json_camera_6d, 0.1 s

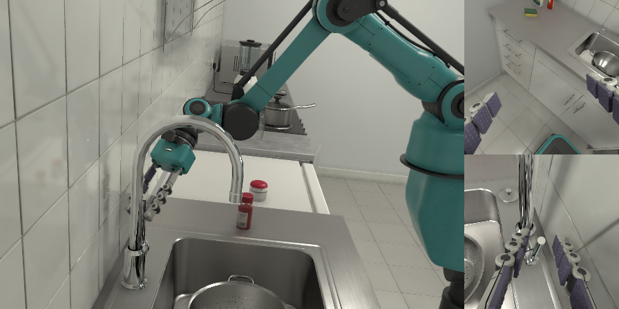R -188 112 965, -42 79 -44, -87 -22 43, 36. L 696 110 732, -77 60 -24, -63 -60 50, 116. Camera 578, 10 -94 -32
{"right": {"position": [-0.188, 0.112, 0.965], "rotation": [-0.249, -0.568, -0.785, -0.874, -0.218, 0.435], "gripper": 0.036}, "left": {"position": [0.696, 0.110, 0.732], "rotation": [-0.153, -0.530, -0.834, -0.625, -0.602, 0.497], "gripper": 0.116}}

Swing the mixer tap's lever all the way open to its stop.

{"right": {"position": [-0.187, 0.110, 0.966], "rotation": [-0.249, -0.568, -0.785, -0.874, -0.219, 0.435], "gripper": 0.036}, "left": {"position": [0.696, 0.110, 0.732], "rotation": [-0.152, -0.531, -0.834, -0.625, -0.602, 0.497], "gripper": 0.116}}
